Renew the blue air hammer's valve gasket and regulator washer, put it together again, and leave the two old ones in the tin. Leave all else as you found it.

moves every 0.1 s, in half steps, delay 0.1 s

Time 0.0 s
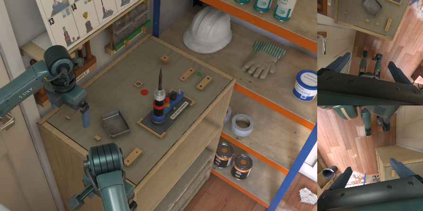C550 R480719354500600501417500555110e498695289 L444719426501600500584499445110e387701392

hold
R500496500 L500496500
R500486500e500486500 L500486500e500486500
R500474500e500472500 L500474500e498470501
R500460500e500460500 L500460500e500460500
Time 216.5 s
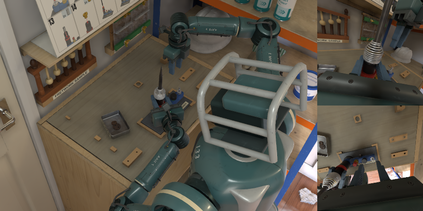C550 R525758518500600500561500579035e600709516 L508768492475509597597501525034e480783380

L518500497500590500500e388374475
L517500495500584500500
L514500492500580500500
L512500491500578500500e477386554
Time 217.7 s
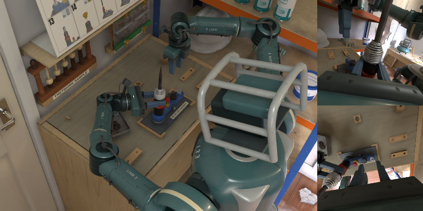C550 R526758519500600500561500579035e600709516 L514767488597509525525500403033e470741405

hold
hold
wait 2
Le498514494
L500500500500496500512
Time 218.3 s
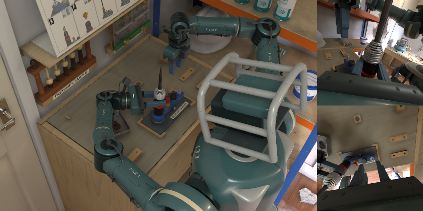C550 R525758519500600500561500579035e600709516 L514767488598509520520500402033e472741406

L499498502500478500500
L500498506499460498500
L498498509501444498500e430514407
L496500509502434499500
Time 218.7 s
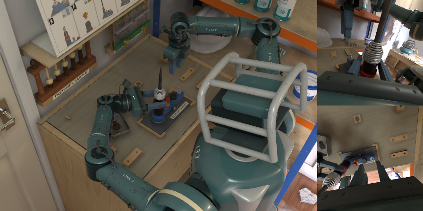C550 R525758519500600500561500579035e600709516 L514767488595509529529500404045e465743398

L494500508500428500500
L492500508500426500500
L490498509500422500500
L489500507500420500500
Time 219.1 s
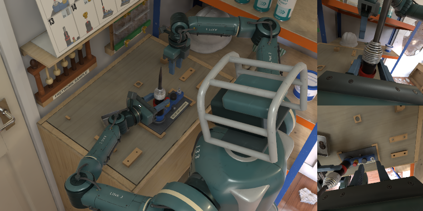C550 R525758518500600500561500579035e600708516 L513767490572508569569500428045e455748380

L489502505500420500500
L487502505500418500500
L483500505500414500500e592610528
L482500501500408500500e613596553
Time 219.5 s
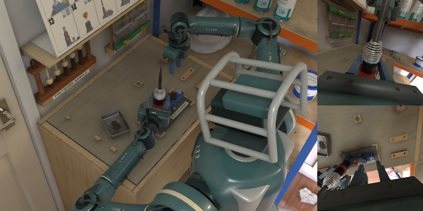C550 R525758518500600500561500579035e600708516 L511767492517508598599500483045e463768374

L481498499500404500500e633576575
L484500496499398498500e652552593
L487500491499402498500e649522596
L495500489500418500500e622498580
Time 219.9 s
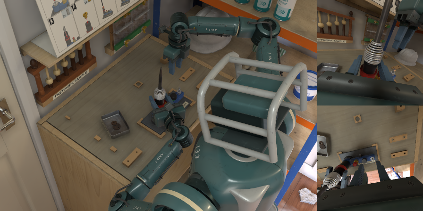C550 R525758518500600500561500579035e600708516 L507768491452509587588500548045e488784388

L498498492501450502480
L502498499500496500500
L502500506500538500500
L504500509500568500500e400506433
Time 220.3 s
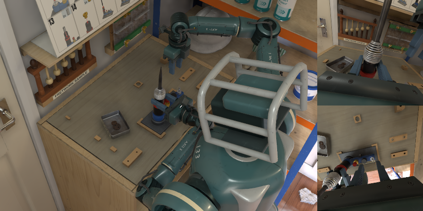C550 R526758519500600500561500579035e600709516 L507767490424509565565500576035e504784398

L509500512502584501500e372488420
L513500511502592501500e362464416
L515500509500592500500e366438423
L517500504500590500500e379416439
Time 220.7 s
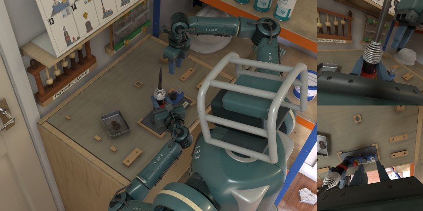C550 R525758518500600500561500579035e600709516 L508767491462508592592501538034e480782382

L519502501500588500500e395396461
L518502497500586500500
L515502496498582501500
L515502494498580501500
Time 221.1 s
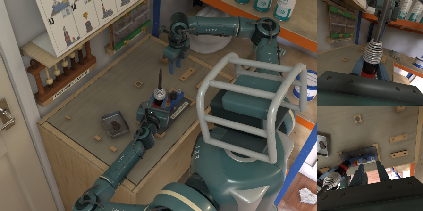C550 R525758518500600500561500579035e600709516 L511767491532508595595500468033e458762374

L513500495498578501500
L513500493498574501500
L511500493498570501500
L508500492500568500500
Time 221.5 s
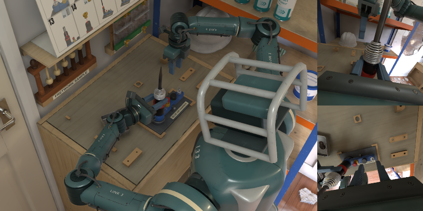C550 R525758519500600500561500579035e600709516 L513767490577508563563500422033e456743385

L506500492500560500500
L504500493500546500512
L502500499500512500500
L502502506500476500500
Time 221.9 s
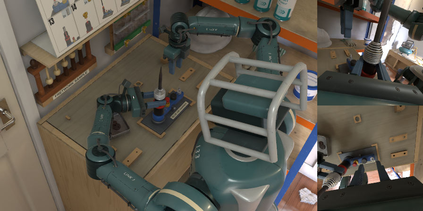C550 R525758519500600500561500579035e600709516 L514767488596509525525500403039e468742403

L496500507500448500500
L496498507500434500500
L494498510500428500500
L492500510500426500500
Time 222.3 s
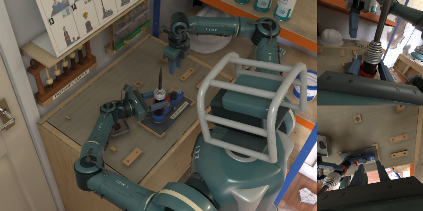C550 R525758518500600500561500579035e600709516 L514767490585509552552500415045e458742390

L490500509500424500500
L489500507500422500500
L489500505500420500500
L486502504500418500500e574630491
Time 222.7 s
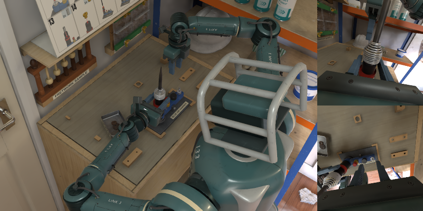C550 R525758518500600500561500579035e600709516 L512767491547508588588500453045e456755375

L483500505500412500500e600624518
L480498503500406500500e626610546
L481500499500402500500e646588569
L484500494500396500500e659556587
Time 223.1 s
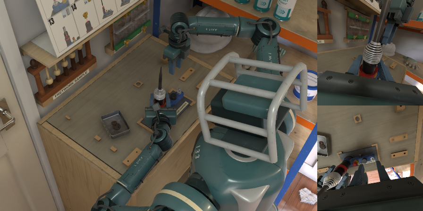C550 R525758518500600500561500579035e600708516 L509768492488509599599500512045e474780378

L487500491500398500500e655522594
L494498491500416500500e625496583
L498498494502448499480
L502498499502492499500
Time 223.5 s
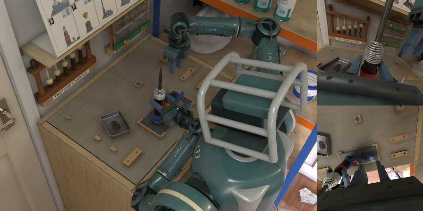C550 R525758518500600500561500579035e600709516 L506768490433509573574500568045e504786395

L503500505500532500500
L506500509501566502500e405508436
L511500510500584500500e374494419
L513500509500592500491e360470416
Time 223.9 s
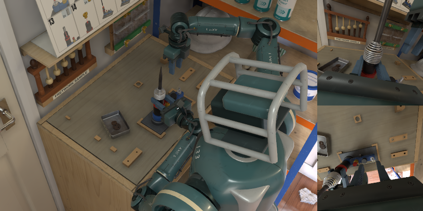C550 R525758518500600500561500579035e600709516 L507768491440509579579500561033e498787390

L516500506502592499500e361444427
L517500504502590499500e369416441
L519500501502588499500e385392464
L518500499500586500500
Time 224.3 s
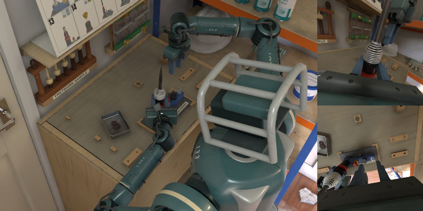C550 R525758518500600500561500579035e600709516 L509768492500509600600500500033e470776375

L518500497500582500500
L515500496500580500500
L513500495500578500500
L513500495500576500500
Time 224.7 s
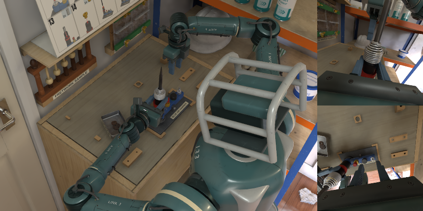C550 R525758518500600500561500579035e600709516 L512767491556508582583500444033e454750377

L511500493498570501500
L509500494501568502500
L506500492501560502500
L505500495500550500500
